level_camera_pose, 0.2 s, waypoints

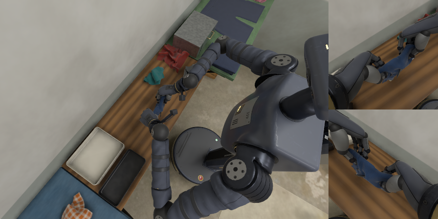R 39 781 362, -13 96 -26, -96 -5 27, 1, tips 14 41 123, 24 59 125, 6 56 124, -10 43 56, -22 42 51. L -11 766 271, 17 95 25, 72 5 -69, 6, tips 16 -39 123, 21 -60 124, 4 -62 125, -12 -58 121, -28 -60 109. Base. Camera 876, 6 92 38, 100 -7 0
R510695341487596474404495527001t500500500i500500500m500500500r500500500l500500500 L497691318517595525572505431006t500500500i500500500m500500500r500500500l500500500 B500500500

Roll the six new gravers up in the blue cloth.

R509695340487596474404495526001t502510497i499493497m500497499r500499501l500499500 L497692318516596524572506430005t500499499i500501500r500499500l500499500 B494500482
